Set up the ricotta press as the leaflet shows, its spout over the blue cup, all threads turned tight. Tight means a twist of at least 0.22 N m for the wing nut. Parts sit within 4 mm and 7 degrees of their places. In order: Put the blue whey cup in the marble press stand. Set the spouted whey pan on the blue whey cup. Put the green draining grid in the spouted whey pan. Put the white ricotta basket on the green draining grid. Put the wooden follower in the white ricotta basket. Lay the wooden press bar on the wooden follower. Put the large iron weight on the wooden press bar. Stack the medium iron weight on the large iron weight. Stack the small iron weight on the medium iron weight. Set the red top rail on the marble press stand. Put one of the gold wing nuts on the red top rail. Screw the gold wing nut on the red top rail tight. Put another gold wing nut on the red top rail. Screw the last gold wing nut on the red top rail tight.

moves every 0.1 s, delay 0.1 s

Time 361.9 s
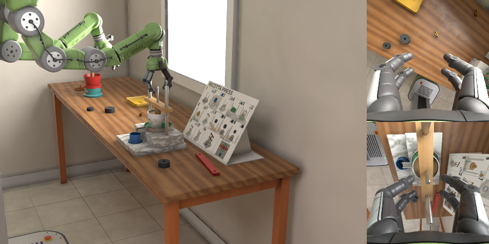C517 R469624789506600504589493545052t519466646i518534646m482533646r482467646e403584746 L400621885526594522581492442062t518539647i518461647m482461646r482538646e331591823

R474487486 L489545528503500501500
R466493481e472501484 L490544528503500500500e499522509
R462496477499498500500e467500480 L489544527503500500500e500521510
R464496475499496499500e467499478 L489544527503500501500
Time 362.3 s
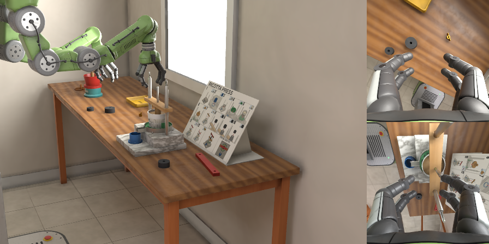C517 R460618784507600504589492545052t519466646i518534646m482533646r482467646e395584741 L396639898524594525581495442062t518539647i518461647m482461646r482538646e330598826

R474496475500493498500e472500480 L490544528
R486497475500490497500 L490543528502500502500
R499497475499487495500 L491541526
R507497474499484494500 L493536524502500501500
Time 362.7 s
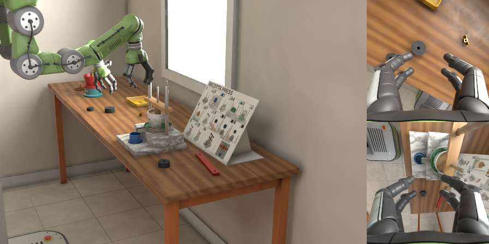C517 R449616774510599506584488553052t519466646i518534646m482533646r482467646e383584732 L391658909522594526581497442062t518539647i518461647m482461646r482538646e331603832

R512496473499483493500 L494527517502499501500
R513495472498482492500 L495517510
R514493471498482492500 L497508504501500500500
R515492469497482493500e503506491 Le501499502
